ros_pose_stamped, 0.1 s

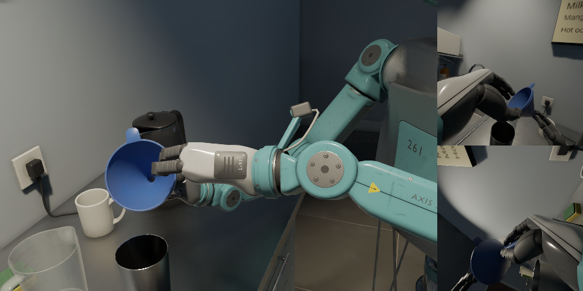R 670 -113 250, 35 71 61, 89 -45 0, 7, tips 15 34 124, 21 54 125, 3 59 125. L 642 7 322, 22 -87 -45, -93 -5 -37, 32, tips 15 -24 124, 21 -70 126, 4 -70 125. Camera 759 522 600, -29 -85 -43, -93 36 -8
right_pose: {position: {x: 0.6698, y: -0.1126, z: 0.2502}, orientation: {x: -0.376, y: -0.235, z: -0.763, w: 0.470}}
right_gripper: {position: 0.0075}
right_thumb: {thumb_x: 0.0154, thumb_y: 0.0344, thumb_z: 0.1238}
right_index: {index_x: 0.0207, index_y: 0.0545, index_z: 0.1245}
right_middle: {middle_x: 0.0030, middle_y: 0.0592, middle_z: 0.1255}
left_pose: {position: {x: 0.6419, y: 0.0074, z: 0.3220}, orientation: {x: 0.548, y: -0.651, z: 0.472, w: 0.228}}
left_gripper: {position: 0.0315}
left_thumb: {thumb_x: 0.0153, thumb_y: -0.0235, thumb_z: 0.1243}
left_index: {index_x: 0.0210, index_y: -0.0699, index_z: 0.1256}
left_middle: {middle_x: 0.0042, middle_y: -0.0701, middle_z: 0.1253}

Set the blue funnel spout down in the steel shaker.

right_pose: {position: {x: 0.6705, y: -0.1109, z: 0.2508}, orientation: {x: -0.371, y: -0.228, z: -0.766, w: 0.472}}
right_gripper: {position: 0.0000}
right_thumb: {thumb_x: 0.0154, thumb_y: 0.0444, thumb_z: 0.1208}
right_index: {index_x: 0.0207, index_y: 0.0515, index_z: 0.1235}
right_middle: {middle_x: 0.0049, middle_y: 0.0522, middle_z: 0.1225}
left_pose: {position: {x: 0.6419, y: 0.0074, z: 0.3210}, orientation: {x: 0.548, y: -0.650, z: 0.474, w: 0.230}}
left_gripper: {position: 0.0319}
left_thumb: {thumb_x: 0.0153, thumb_y: -0.0236, thumb_z: 0.1243}
left_index: {index_x: 0.0210, index_y: -0.0701, index_z: 0.1256}
left_middle: {middle_x: 0.0042, middle_y: -0.0701, middle_z: 0.1254}
